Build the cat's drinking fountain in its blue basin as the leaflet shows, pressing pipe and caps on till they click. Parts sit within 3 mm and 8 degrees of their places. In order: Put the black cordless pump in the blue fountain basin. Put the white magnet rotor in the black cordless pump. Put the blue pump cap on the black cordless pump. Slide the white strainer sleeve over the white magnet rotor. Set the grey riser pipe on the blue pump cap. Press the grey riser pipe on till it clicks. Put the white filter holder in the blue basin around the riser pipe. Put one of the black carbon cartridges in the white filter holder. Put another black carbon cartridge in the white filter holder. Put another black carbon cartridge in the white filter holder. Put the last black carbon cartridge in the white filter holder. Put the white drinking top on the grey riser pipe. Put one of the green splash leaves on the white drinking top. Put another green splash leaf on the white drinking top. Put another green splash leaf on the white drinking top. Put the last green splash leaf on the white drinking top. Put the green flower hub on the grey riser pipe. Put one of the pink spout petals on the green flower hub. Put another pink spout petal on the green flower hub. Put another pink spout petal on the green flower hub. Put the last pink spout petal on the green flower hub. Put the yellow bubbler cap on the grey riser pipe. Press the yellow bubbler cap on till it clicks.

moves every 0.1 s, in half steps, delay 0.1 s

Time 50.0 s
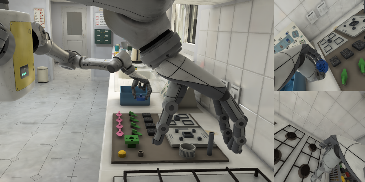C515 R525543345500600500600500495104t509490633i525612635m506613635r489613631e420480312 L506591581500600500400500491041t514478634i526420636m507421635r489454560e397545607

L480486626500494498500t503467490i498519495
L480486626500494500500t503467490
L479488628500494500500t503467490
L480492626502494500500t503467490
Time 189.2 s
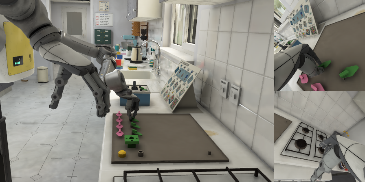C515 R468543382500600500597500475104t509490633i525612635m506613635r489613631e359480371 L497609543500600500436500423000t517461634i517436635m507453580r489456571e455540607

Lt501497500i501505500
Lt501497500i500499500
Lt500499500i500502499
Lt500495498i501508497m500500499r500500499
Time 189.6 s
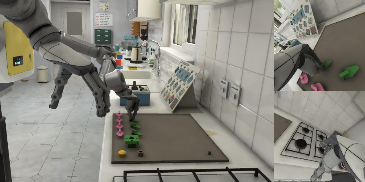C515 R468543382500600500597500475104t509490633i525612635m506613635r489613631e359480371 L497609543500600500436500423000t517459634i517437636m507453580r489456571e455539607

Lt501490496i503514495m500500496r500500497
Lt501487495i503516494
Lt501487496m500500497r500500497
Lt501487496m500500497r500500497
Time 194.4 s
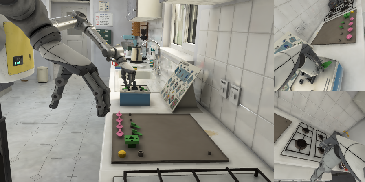C515 R468543382500600500597500475104t509490633i525612635m506613635r489613631e359480371 L487588623502600497422504562000t517458634i518439635m507451568r489454560e399490669

hold
L498500500
L499504504496500501500
L499508506490500503500
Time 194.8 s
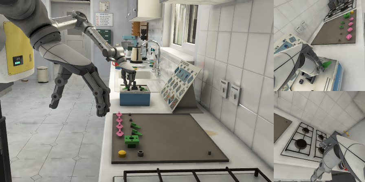C515 R468543382500600500597500475104t509490633i525612635m506613635r489613631e359480371 L487588623502600496422504562000t517458634i518439635m507451568r489454560e400490669

L500508502
L498506500
L498502502
hold
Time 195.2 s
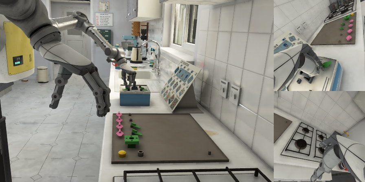C515 R468543382500600500597500475104t509490633i525612635m506613635r489613631e359480371 L487589624501600492422505562000t517458634i518439635m507451568r489454560e401490669

hold
Lt502490497i501510497
Lt501497499i501503499
Lt500501500i500499500
hold
Lt500501500
L498498500t500501500i500499500
Lt500503500i500497500
Lt499508500i499492500m500501503r500501503
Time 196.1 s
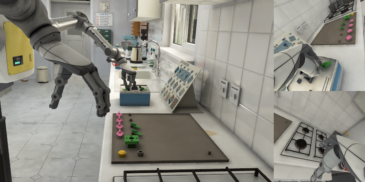C515 R468543382500600500597500475104t509490633i525612635m506613635r489613631e359480371 L488589624501600492422505562000t517461634i518437635m507451568r489454560e401490669

Lt499508500i499493500m500501505r500502506
Li499496500m500501508r500503507
Lr500501506
Lm499499504r500500505
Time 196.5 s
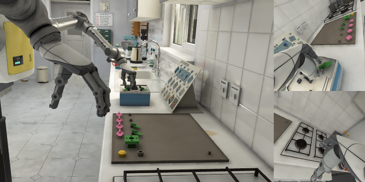C515 R468543382500600500597500475104t509490633i525612635m506613635r489613631e359480371 L488589624501600492422505562011t515469634i517430635m507453575r489457567e401490669

Lm499500502
Lm500500502r500500502
Lm500500502
Lm500500502
L498496500m500500502
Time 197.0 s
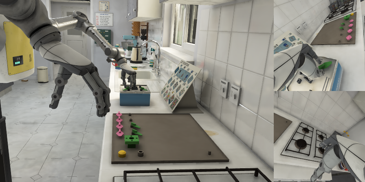C515 R468543382500600500597500475104t509490633i525612635m506613635r489613631e359480371 L488589624501600492422505562011t515469634i517430635m507453579r489456571e401490669

hold
L498492500
L498472498
L500452486500506500500
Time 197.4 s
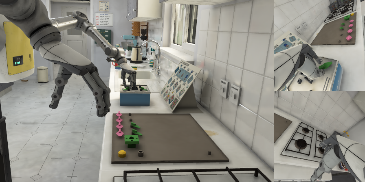C515 R468543382500600500597500475104t509490633i525612635m506613635r489613631e359480371 L488587624501600492422505562011t515469634i517430635m507453580r489456571e400490669

L502454444500524500500
L508470400502546500500e558504478
L512494374504558501500e586518466
L516510365502562500500e599530456
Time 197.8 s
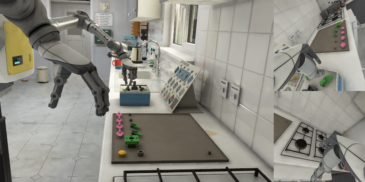C515 R468542382500600500597500475104t509490633i525612635m506613635r489613631e359480371 L489581606499600494442504581011t515469634i517430635m507453580r489456571e409490665

L514520365502562500500
L511522366502562498500
L509524368502562498500e604548426
L509524368502562498500e604548412
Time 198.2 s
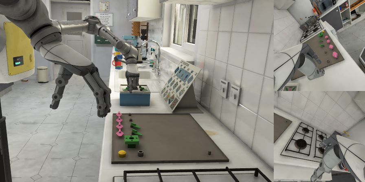C515 R468543382500600500597500475104t509490633i525612635m506613635r489613631e359480371 L493586577497600497485503599011t515469634i517430635m507453580r489456571e431499652

L511524368502560498500e601552400
L511526366502562498500e595556387
L511528368501562496500e587556373
L511532370501560496500e577552362
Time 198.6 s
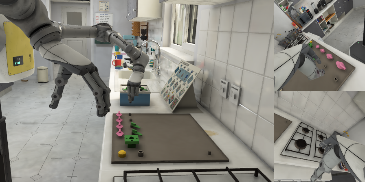C515 R468543382500600500597500475104t509490633i525612635m506613635r489613631e359479371 L496592549497600499531501595011t515469634i517430635m507453580r489456571e451510629

L509536380501558496500e563552356
L508538392501552496500e546552361
L503540426501534496500e527544395
L501536462500514498500
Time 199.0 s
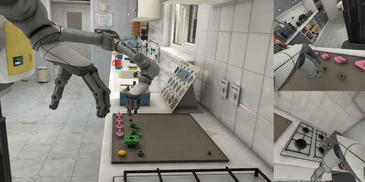C515 R468543382500600500597500475104t509490633i525612635m506613635r489613631e358480371 L498601526499600500563501578011t515469634i517430635m507453580r489456571e461520602

L500522488
L498508502500500498500
L497498504
hold
